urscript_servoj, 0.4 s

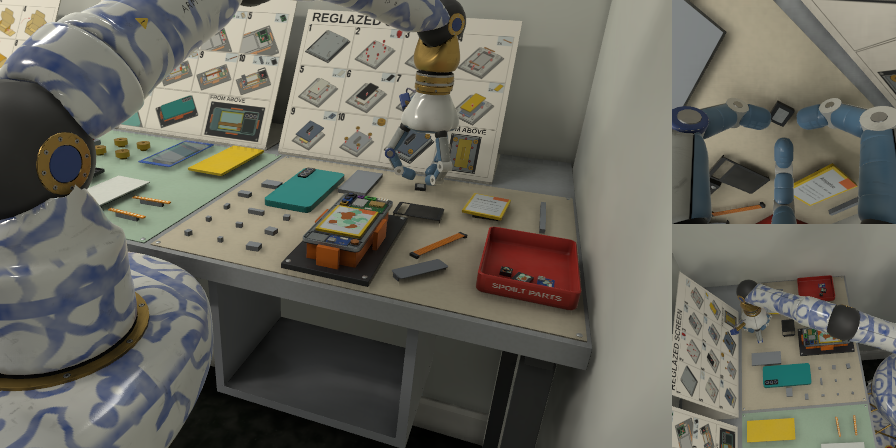R joints -8 59 -40 59 35 72 41, 653 -112 16, -1 0 -100, 37 -93 0, 27, tips 0 -21 133, 18 10 133, -19 11 133. Torso joints 433. Base. Camera -152 -419 324, 78 46 -42, 52 -85 3
servoj([-0.1326, 1.0355, -0.6957, 1.0339, 0.6153, 1.2643, 0.7075])
rq_move(207)
set_thumb([0.000, -0.021, 0.133])
set_index([0.018, 0.010, 0.133])
set_middle([-0.019, 0.011, 0.133])
set_torso([0.433])
set_base([0.000, 0.000, 0.0000])

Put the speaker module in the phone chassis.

servoj([-0.1363, 1.0358, -0.6930, 1.0523, 0.6176, 1.2464, 0.7025])
set_index([0.018, 0.011, 0.133])
